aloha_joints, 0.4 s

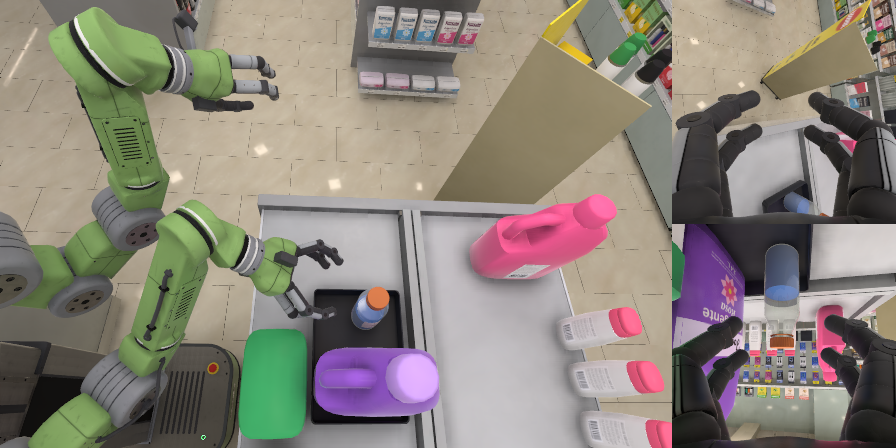R joints -55 49 11 77 87 128 81, 577 206 177, 79 -12 -61, 13 99 -2, 76, tips 19 -46 147, 18 46 146, -18 46 146, -18 -46 146. L joints 40 11 95 61 107 162 -111, 445 510 335, 58 50 -64, 79 -16 59, 44, tips 19 30 147, 18 -30 147, -18 -30 146, -18 29 146. Torso joints 825. Camera 548 33 799, 7 43 -90, 100 0 7
[0.704, 0.194, 1.660, 1.073, 1.876, 2.821, -1.946, 0.35, 0.019, 0.030, 0.147, 0.018, -0.030, 0.147, -0.018, -0.030, 0.146, -0.018, 0.029, 0.146, -0.967, 0.860, 0.196, 1.349, 1.523, 2.236, 1.415, 0.60, 0.019, -0.046, 0.147, 0.018, 0.046, 0.146, -0.018, 0.046, 0.146, -0.018, -0.046, 0.146, 0.825]

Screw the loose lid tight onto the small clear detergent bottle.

[0.702, 0.196, 1.658, 1.074, 1.875, 2.820, -1.944, 0.35, 0.019, 0.031, 0.147, 0.018, -0.031, 0.147, -0.018, -0.031, 0.146, -0.018, 0.030, 0.146, -0.992, 0.867, 0.228, 1.345, 1.447, 2.309, 1.356, 0.60, 0.019, -0.046, 0.147, 0.018, 0.046, 0.146, -0.018, 0.046, 0.146, -0.018, -0.046, 0.146, 0.825]
